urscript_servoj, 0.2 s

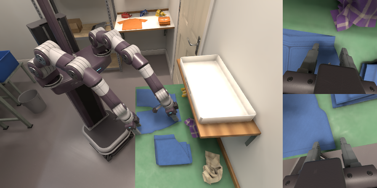R joints -18 51 44 55 40 13 -62, 547 1 814, 27 24 -93, 67 -75 0, 47. L joints -3 77 14 42 -33 33 70, 665 223 818, 31 28 -91, 67 -75 0, 50. Torso joints 764. Base. Camera 932 -309 1653, -50 47 -73, 74 67 -7
servoj([-0.3094, 0.8827, 0.7750, 0.9569, 0.6963, 0.2308, -1.0775]) # right
rq_move(127) # right
servoj([-0.0516, 1.3471, 0.2422, 0.7393, -0.5708, 0.5720, 1.2281]) # left
rq_move(119) # left
set_torso([0.764])
set_base([0.000, 0.000, 0.0000])

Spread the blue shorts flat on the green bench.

servoj([-0.3149, 0.9509, 0.7843, 0.8661, 0.7263, 0.2365, -1.1226]) # right
servoj([-0.0400, 1.5699, 0.0950, 0.5477, -0.5080, 0.6707, 1.1569]) # left
set_base([0.000, 0.000, -0.0001])
